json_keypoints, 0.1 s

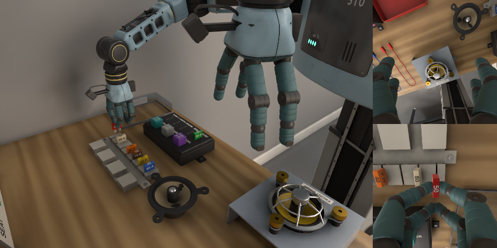R 559 -275 907, 1 0 -100, 40 -92 0, 1, tips 19 -7 129, 19 10 131, -19 4 129, -19 -4 129. L 377 165 1156, 0 0 -100, 0 -100 0, 112, tips 19 66 131, 19 -66 131, -19 -66 131, -19 66 131. Base. Camera 536 451 1328, -21 -83 -52, -97 24 1
{"right": {"points": [558.0, -275.1, 1027.0, 554.6, -265.2, 907.0, 563.1, -284.6, 907.0], "thumb": [18.7, -7.4, 129.5], "index": [18.6, 10.1, 130.7], "middle": [-18.6, 4.4, 129.4], "ring": [-18.6, -4.4, 129.5]}, "left": {"points": [377.4, 164.9, 1275.9, 377.2, 99.1, 1155.9, 377.1, 230.8, 1156.0], "thumb": [18.6, 66.1, 131.0], "index": [18.6, -66.1, 131.1], "middle": [-18.6, -66.1, 131.1], "ring": [-18.6, 66.1, 131.0]}, "base": [0.0, 0.0, 0.000]}

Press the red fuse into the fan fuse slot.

{"right": {"points": [514.3, -261.2, 1067.3, 510.7, -251.9, 947.3, 518.7, -270.2, 947.4], "thumb": [18.6, 25.2, 104.9], "index": [18.6, -37.0, 84.4], "middle": [-18.6, -38.0, 84.2], "ring": [-18.6, 37.6, 85.4]}, "left": {"points": [377.1, 164.8, 1276.1, 376.9, 99.0, 1156.1, 376.8, 230.7, 1156.1]}, "base": [-0.2, -0.2, 0.000]}
